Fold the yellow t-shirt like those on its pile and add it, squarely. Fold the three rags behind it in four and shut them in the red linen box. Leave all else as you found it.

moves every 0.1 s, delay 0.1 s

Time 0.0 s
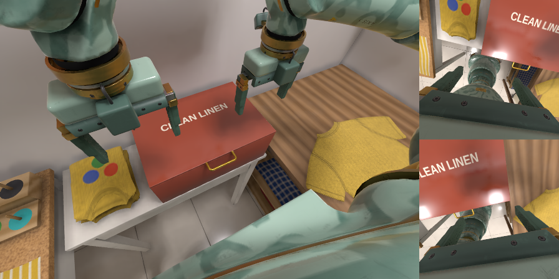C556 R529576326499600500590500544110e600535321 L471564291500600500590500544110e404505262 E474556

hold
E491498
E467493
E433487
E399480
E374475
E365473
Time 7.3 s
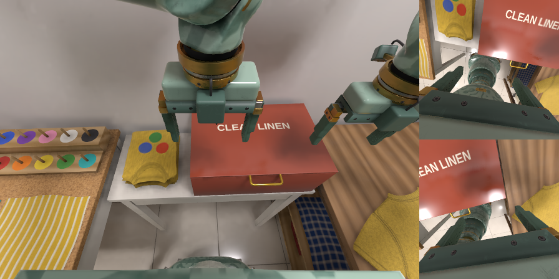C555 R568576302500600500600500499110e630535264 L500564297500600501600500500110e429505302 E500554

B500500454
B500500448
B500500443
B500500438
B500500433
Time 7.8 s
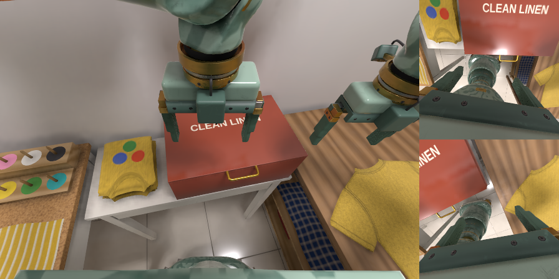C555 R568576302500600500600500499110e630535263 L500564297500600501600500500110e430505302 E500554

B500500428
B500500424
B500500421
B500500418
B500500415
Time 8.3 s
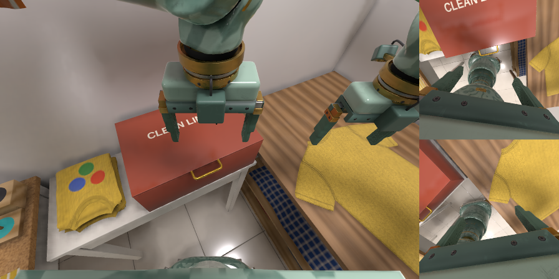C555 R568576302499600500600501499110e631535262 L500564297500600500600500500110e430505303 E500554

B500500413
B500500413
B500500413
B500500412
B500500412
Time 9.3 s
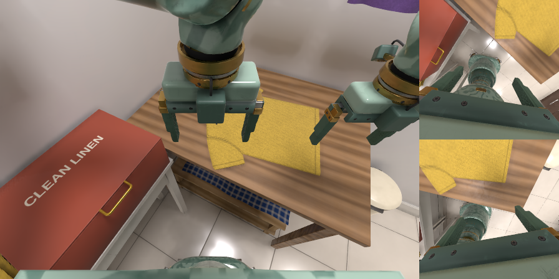C555 R568576302499600500600501499110e630535262 L500564297500600500600500500110e430505303 E500554

B500500426
B500500431
B500500435
B500500441
B500500446
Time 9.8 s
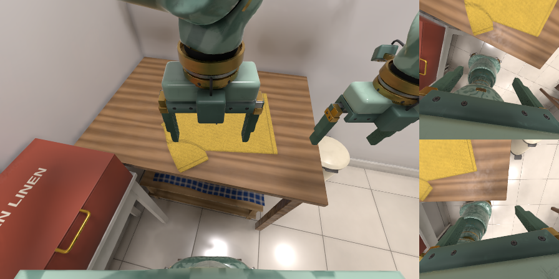C555 R568576302499600500600501499110e630535263 L500564297500600501600500500110e429505302 E500554

B500500452
B500500457
B500500464
B500500471
B500500478
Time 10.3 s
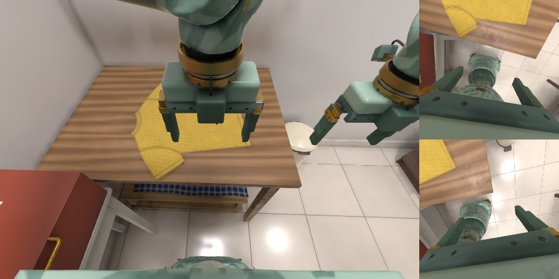C555 R568576302499600500600501499110e629535265 L500564297500600501600500500110e428505301 E500554

B500500485
B500500492
hold
hold
hold
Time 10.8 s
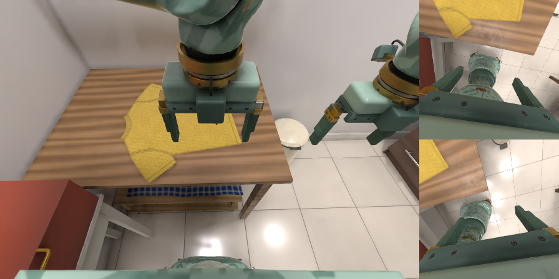C555 R568576302499600500600501499110e629535266 L500564297500600501600500500110e427505301 E500554

B501500500
B504501501
R500500500 L500500500 B507503502
B511504503
B515505503
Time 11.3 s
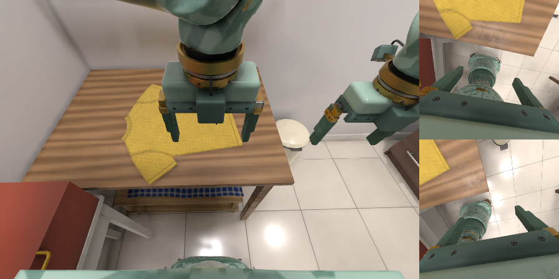C555 R568576302499600500600501499110e629535266 L500564297500600501600500500110e427505301 E500554

B518507504
B521508505
B524508505
B526509506
B526509506
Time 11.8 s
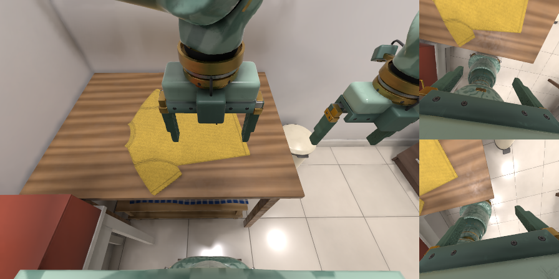C555 R568576302499600500600501499110e629535266 L500564297500600501600500500110e427505301 E500554

B527510506
B527510506
B526509506
B524508506
B523508505
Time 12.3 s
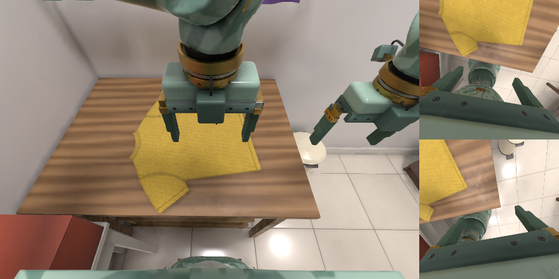C555 R568576302500600500600500499110e630535264 L500564297500600500600500500110e428505299 E500554

B520507504
B517506504
B513505503
B509503502
B505502501
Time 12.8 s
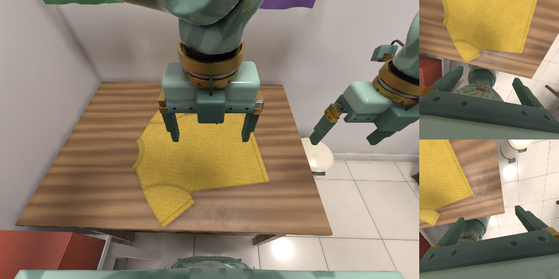C555 R568576302500600500600500499110e629535266 L500564297500600500600500500110e428505301 E500554

hold
hold
hold
hold
hold
R500501500 L500501500
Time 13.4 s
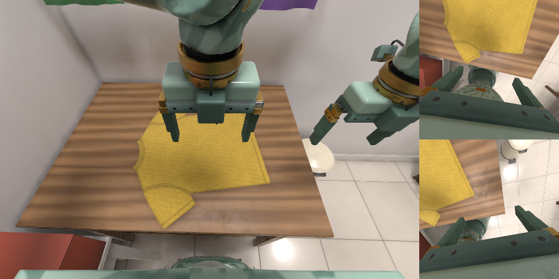C555 R568576302499600500600501499110e629535266 L500564297500600500600500500110e427505301 E500554

R500506500e500504501 L500506500e501496498
R500512500e501509502 L500513500e501497497
R500519500e502516504 L500519500499500500500e501503498
R500525501499500500500e502522504 L500524501e502509501
R500526501e502522504 L500525501e502511502
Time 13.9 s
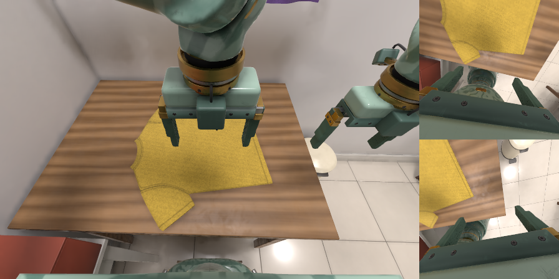C555 R568577300500600500600500499110e629534264 L500566294500600500600500500110e428499297 E500554

R500524499e502522504 L500524499e502513503
R500523499e502523504 L500524499e502515504
R500522500e502522504 L500522500e502515504
R499523500e502523505 L500523500e502516505
R499522500e502523505 L499522499e501516505
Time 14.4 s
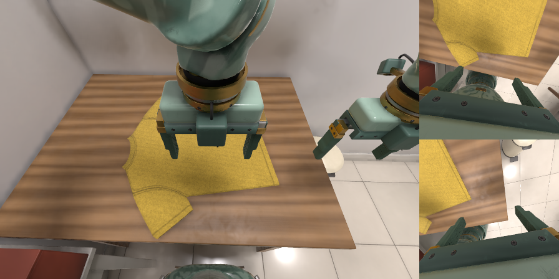C555 R568578294500600499600500499110e631534260 L500566288500600500600500500110e429495293 E500554

R500521499e502522504 L500520499e501515505
R500520499e502521504 L500519499e502514504
R500520499e502522504 L500521499e502514504
R500520499e502522505 L499520499e502514504
R500520499e502522504 L500520499e502514504
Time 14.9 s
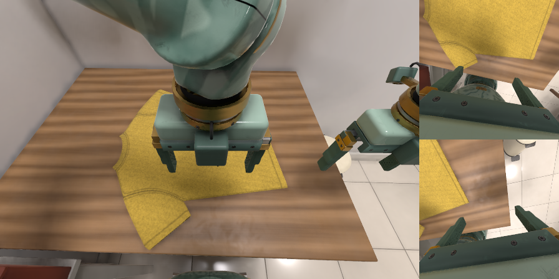C555 R568578287500600499600500499110e632534256 L500565282500600500600500500110e430491289 E500554

R500517499e502521504 L500517499e502512502
R500512500e502520505 L500513498e501510500
R500506500e501512504 L500505498501500500500e500502497
R499502500500500500500
hold
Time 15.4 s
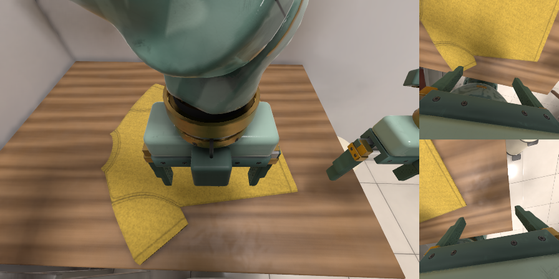C555 R568574282499600500600500499110e632533253 L500562277500600501600500500110e431485284 E500554

hold
hold
R494501514501499500460 L492504516501499500460e490516511
R487502527503499500460 L484507532502499500460e479522514
R483504534503499500460 L480509542503499500460e476521511
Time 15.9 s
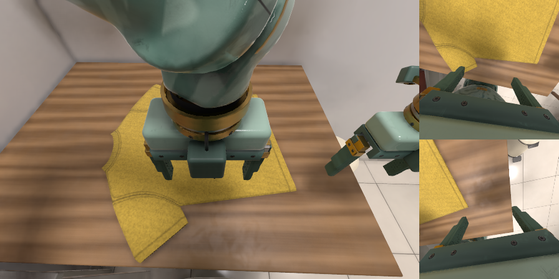C555 R565575288499600501600501500070e630534259 L497564283500600502600500501074e427490288 E500554

R484503534503499500480 L481508542503499500476
R485502533504499500500 L482507540504498500500
R484502533504498500500 L481508541504498500500
R484503534504498500500 L480508541504498500500
R484503534504499501500 L481508541503499501500
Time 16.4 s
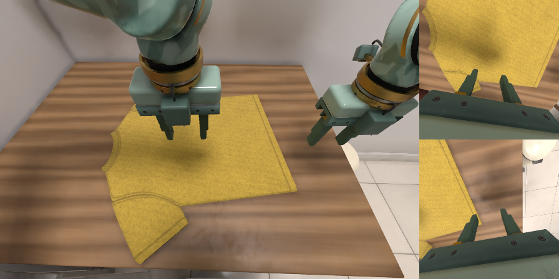C555 R558576304500600506600500503050e624535270 L488568303500600507600500503050e418497290 E500554

R484502534504499501500 L481508540503499501500
R484502533504499500500 L481508540504498500500
R484502533504498500500 L481508540504498500500
R484502534504498500500 L482507541504499500500
R485502534504499500500 L482507541504499500500
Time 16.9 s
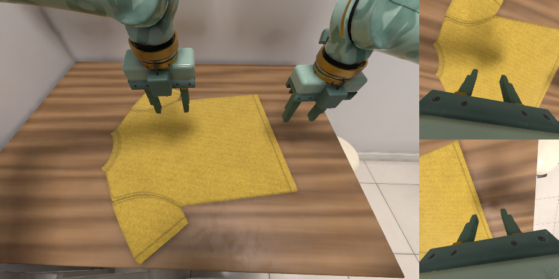C555 R549578323499599512600500506050e612537283 L477572326499599512600500506050e411506292 E500554

R484502534504499500500e478510517 L481508541504498500500
R484502533505499501500 L481508540504498500500
R484502533504498501500 L481507541504499500500
R485502534504498500500 L481507541504499500500
R484502534504499500500 L481507541504499500500
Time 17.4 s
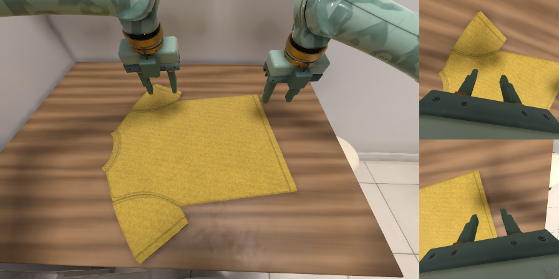C555 R541580342498598517600500508050e599542292 L467577348498598518600500508050e410515295 E500554

R484502534504499500500 L482508541504498500500
R484502533505499500500 L483507541504498500500
R485502533505498500500 L482507541504499500500
R486502531 L483506538504499500500
R491500520503499500500 L490504524
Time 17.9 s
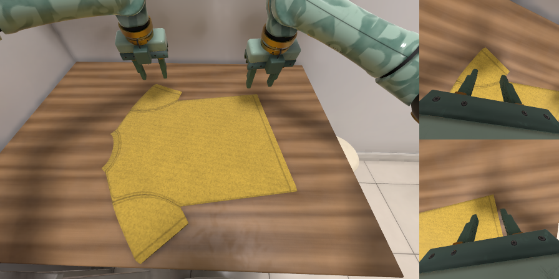C555 R533581359498597523599500511050e585544298 L457581369497597523599500511050e414523299 E500554

R496499507 L497500509
hold
L501498499
hold
hold
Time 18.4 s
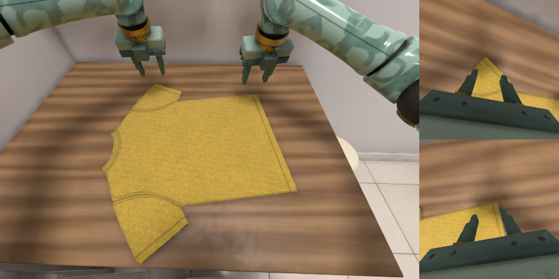C555 R532581361498597525599499511050e584544299 L456582371497597524599500511050e415524299 E500554

L501498499
R500498500
hold
hold
hold
R497508501494500500495 L503508498494500500495
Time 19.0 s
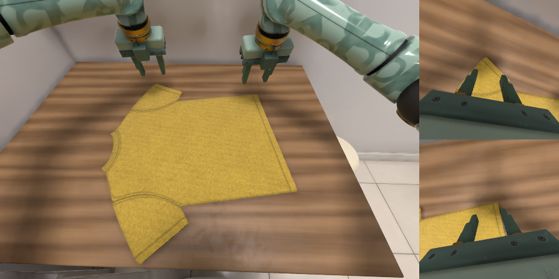C555 R532581361498597525599499511050e584544299 L456581371497597524599500511050e415524299 E500554

R493517503488500499500 L505517496489500499500
R493524502487500499500 L506524496487499498500
R496523500489499499500 L503523496489499498500
R499523498494499499500 L502523496493500499500
R499522499498500499500 L501523498
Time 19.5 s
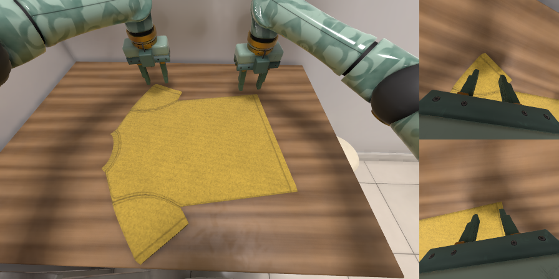C555 R530590362499600508599500512045e574546301 L458590370499600508599500512045e423530302 E500554

R500515499 L500515499
L500505500
hold
L500499499
R500500500
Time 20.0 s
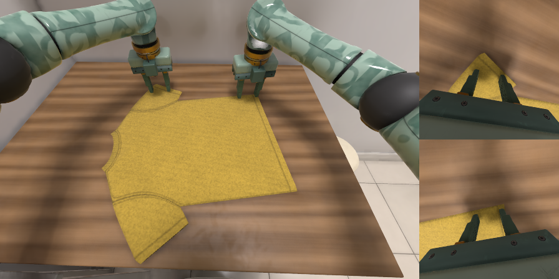C555 R529596362500600506599500512045e573549301 L458596370500600506599500512045e425534303 E500554

R500501500 L500501499
R500502499 L500502499
hold
hold
hold
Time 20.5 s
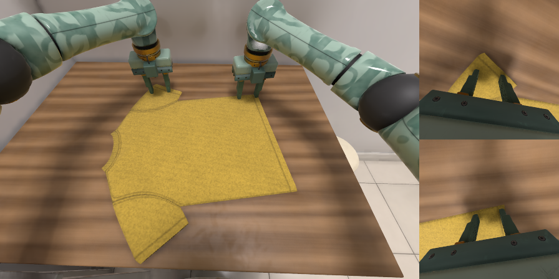C555 R529597362500600506599500512045e573549301 L458597370500600506599500512045e425534303 E500554

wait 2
R500501500 L500500500
R500502500 L500502500
hold
L500500499
hold
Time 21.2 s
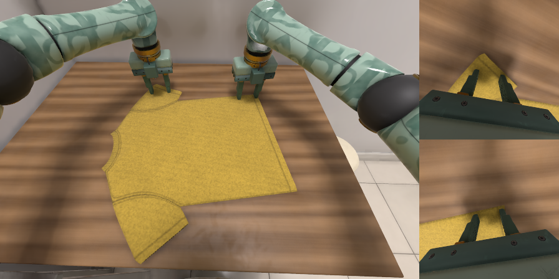C555 R529598362500600506599500512045e572550301 L458598370500600506599500512045e425535303 E500554

hold
R500501499 L500501499
R500502499 L500502499
hold
hold
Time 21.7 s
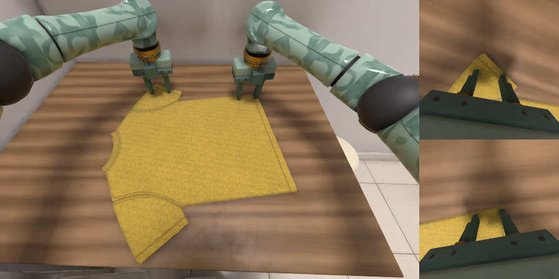C555 R529598362500600506599500512045e572550301 L458598370499600506599500512045e425535303 E500554

hold
R500502499 L500502500
R500503499 L500503500
L500503499
R500503500
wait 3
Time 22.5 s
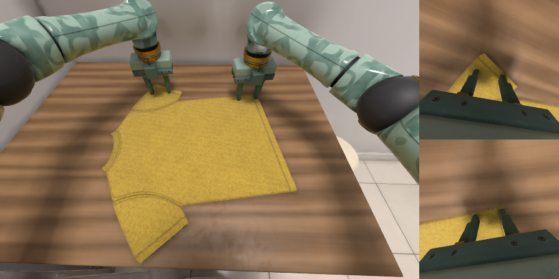C555 R529598362499600506599500512045e572550301 L458599370499600506599500512045e425535303 E500554

R500502500500500500497 L500503500500500500497
hold
R500502500500500500497 L500502500500500500497
hold
R500501500500500500497 L500502499500500500497
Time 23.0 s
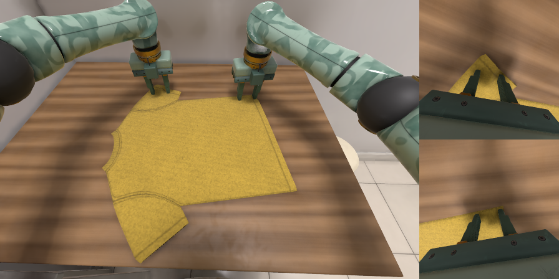C555 R529598362499600506599500512040e572550301 L458599370499600506599500512039e425535303 E500554

hold
R500502500500500500497 L500502500500500500497
hold
R501501500500500500497 L500502500500500500497
hold
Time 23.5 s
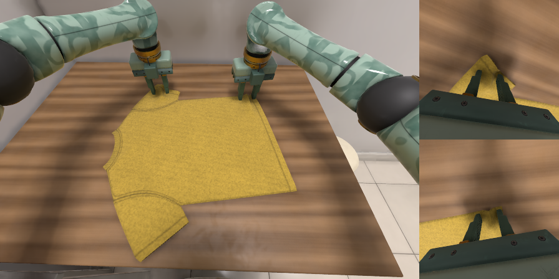C555 R529598362499600506599500512032e572550301 L458599370499600506599500512031e425535303 E500554

R500502500500500500497 L500502500500500500497
hold
R500501500500500500497 L500502499500500500497
hold
R501502500500500500497 L500502500500500500497
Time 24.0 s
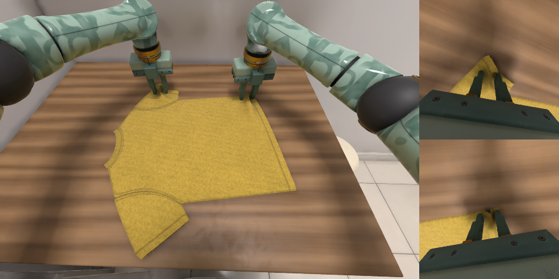C555 R529598362499600506599500512026e572550301 L458598370499600506599500512025e425535303 E500554

hold
R500501500500501499497 L500502500499500500497
hold
R500502500500500500497 L500502500500500500497
hold
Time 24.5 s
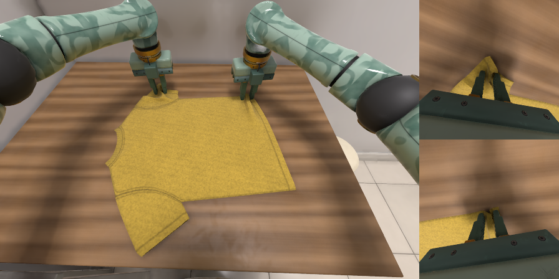C555 R529598362499600506599500512018e572550301 L458598370499600505599500512017e426535303 E500554

R501501500500500500497 L500502499500500500497
hold
R501502500500500500497 L500502500500500500497
hold
R501502499500500500497 L500502500500500500497
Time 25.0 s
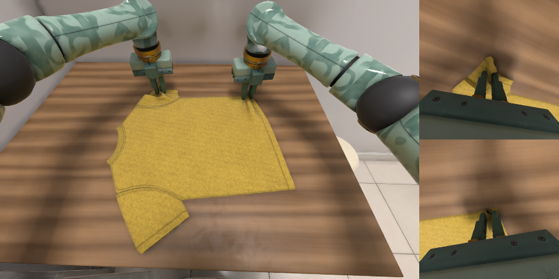C555 R529598362499600506599500512013e572550301 L459598370499600506599500512012e425535303 E500554

hold
R501502500500500500497 L499502499500500500497
hold
hold
hold
R501501500500500499497 L499502500500500500497
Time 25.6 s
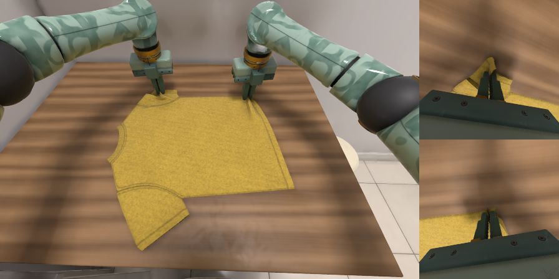C555 R529598362499600506599500512006e572550301 L459598370500600506599500512004e425535303 E500554

R501500500 L499501500
hold
hold
L499501500500500501500
hold
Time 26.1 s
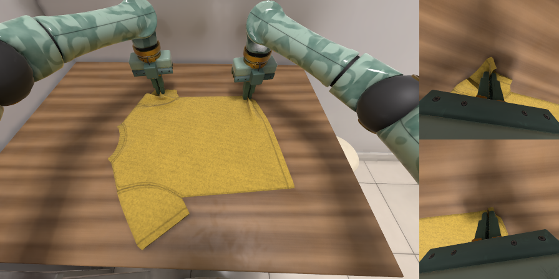C555 R529598362499600506599500512004e572550301 L459598370500600506599499512004e425535303 E500554

hold
hold
hold
R500496500501501500500 L501492498501501500500
R500492499502502500500 L503484496502501500500
R500489498502502500500 L504478494502501501500
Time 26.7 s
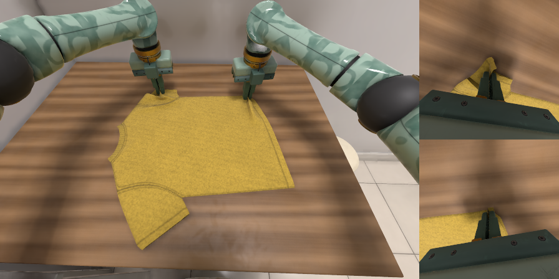C555 R529597362499600507599500511004e573549301 L459596369500600507599500511004e423533302 E500554

R501489497502502501500 L505478492502502501500e494482498
R500490497502501501500 L505479492502502500500
R500490497503501500500 L505481491502501500500
R499490496503501500500 L505481490503501500500
R500490494504501500500 L505481488504500501500
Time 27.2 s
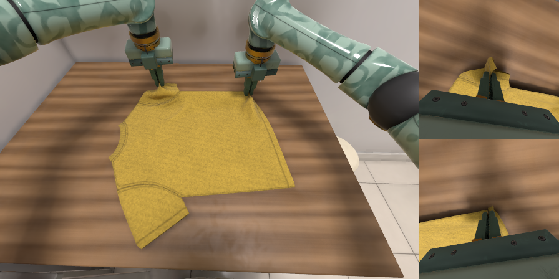C555 R529592361499599511600500509004e577547300 L462586366499599511600500509004e419525300 E500554

R499491492504500501500 L505481486504500500500
R499492491504500501500 L505482486503500500500
R499493491504500500500 L505484485503500500500
R499493491504500500500 L504486484504500501500
R499493491504500500500 L504488482504500501500
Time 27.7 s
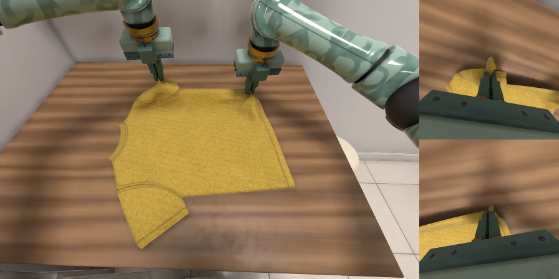C555 R529588357499598519600500508004e583547299 L464577359498598518600500509004e413518297 E500554

R500494491504500501500 L503490482504500500500
R501496491504500501500 L504491481504500500500
R501496490504500501500 L503492480504500500500
R501496490505500500500e510504496 L503493479504500501500
R501497490504500500500 L502495480504500501500
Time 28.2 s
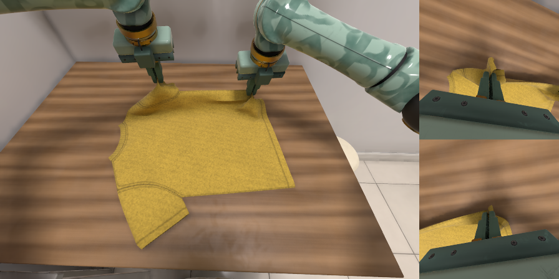C555 R529586353498597525600500509004e588547297 L466573350498597525600500509004e408513294 E500554

R500499494502500500500 L501497486
R500499498501500500500
hold
hold
hold
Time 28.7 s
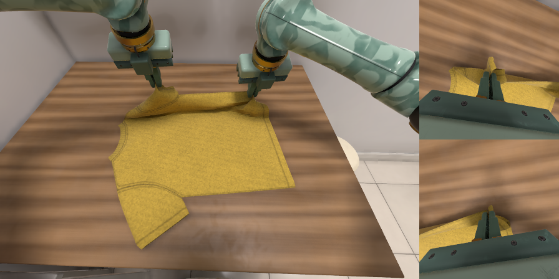C555 R529585350498596529600500509004e590548296 L466571344497596529600500509004e405511292 E500554

hold
hold
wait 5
R502499495503500500500 L501501491503500500500
R503500492505500501500 L501503482506500500500
R503500490506500501500 L501505478507500501500
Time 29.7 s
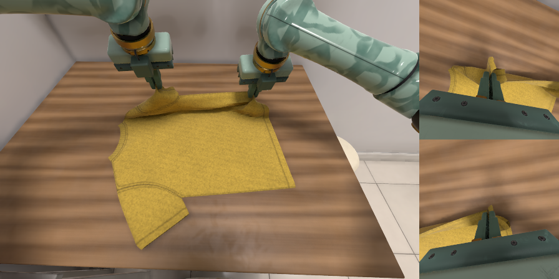C555 R530585349497594533600500509004e592548295 L466572341497594533600500509004e403511290 E500554

R503501490507500500500 L501506479506500501500
R503502491507500500500 L501508481506500501500
R503502491506500501500 L501508481506500500500
R502501491506500501500 L500509481506500500500
R502502491505500500500 L500510481505500501500
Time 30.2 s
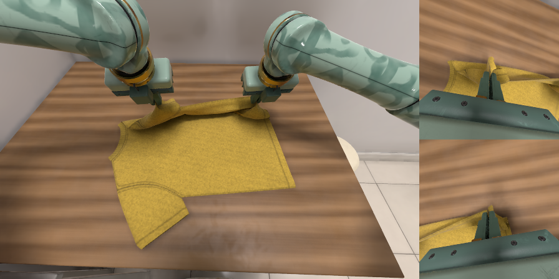C555 R531586344496590543600500509004e597550292 L467576332497590543600500509004e401510289 E500554

R502504491505500500500 L500512482504500501500
R502505491504501500500 L500513483504500501500
R502505492504501501500 L500514483505500500500
R502505492505500501500 L501514484505500500500
R502506492505500500500 L501515485504500501500
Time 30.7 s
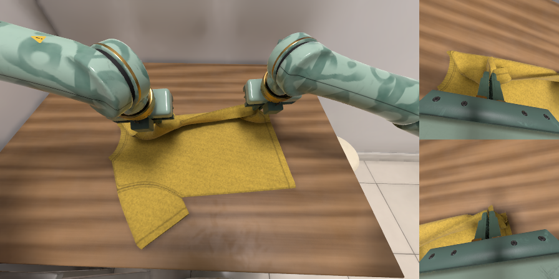C555 R532588340495586551600500508004e602554289 L467584323496586551600500509004e401512290 E500554

R502507493504500500500 L501516485503500501500
R502507494503500500500 L500517486503500501500
R502507494503500500500 L501517488503500500500
R501504496 L501511492502500500500
hold
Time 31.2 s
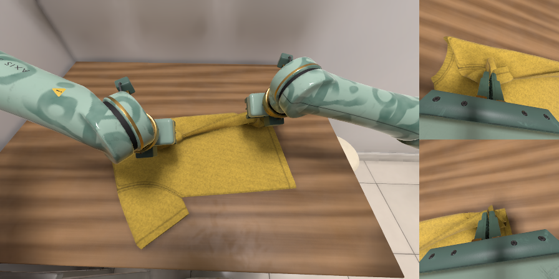C555 R533592337495583556600500509004e604557286 L467592317495583556600500509004e405515293 E500554

R500500499
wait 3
L499499499
L498500499
hold
hold
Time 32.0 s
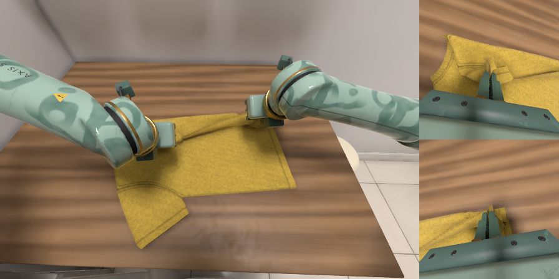C555 R533592337495583556600500509004e604557286 L467592316495583556600500509004e404516293 E500554

hold
R500498502505500501500 L500496502504500501500
R500496504509500501500 L500492504507500501500
R500495504510500501500 L500490505508500501500
R500494503510500501500 L499491505508500500500
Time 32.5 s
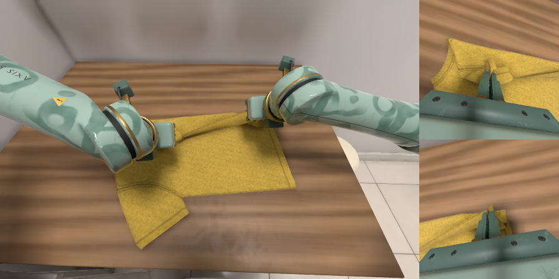C555 R533591338494577563600500509004e605559285 L467590318495579562600500508004e405514293 E500554

R500495503511500501500 L499491505508500501500
R500494504511500500500 L499491505508500501500
R500494504511500500500 L500491505508500501500
R500495503510501501500 L499491505508500501500
R500495503510501501500 L499491505508500501500
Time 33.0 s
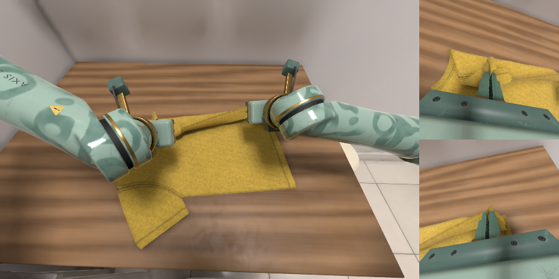C555 R533588340494564577600500508004e606562282 L467585321494569572600500508004e407513293 E500554

R500495503511500501500 L500491505508500501500e503502502
R500494503511500501500 L500491505508500501500e501506503
R500494503510500501500 L499492504508500501500e501506502
R500497502506500500500 L499495503e501504501
R500497500 L500496500503500500500
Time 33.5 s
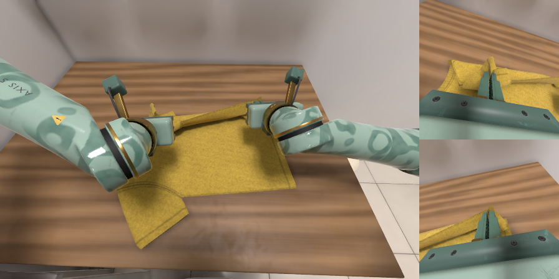C555 R532586342493550586600500508004e607565280 L467582324493559581600500508004e408515295 E500554

hold
hold
hold
hold
hold
hold
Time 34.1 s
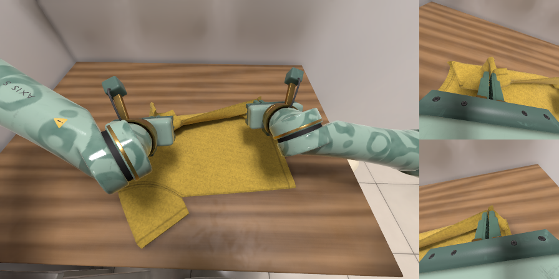C555 R532586342493550586600500509004e607565280 L467582323493558581600500508004e408515295 E500554

hold
R500499496501500500540 L500502495501500500540
R501499493501500500540 L500505490502499500540e504510506
R501500489500500500538 L502506488501499500540e504516507
R501500488 L502503492501500501513e502511505
R500499491
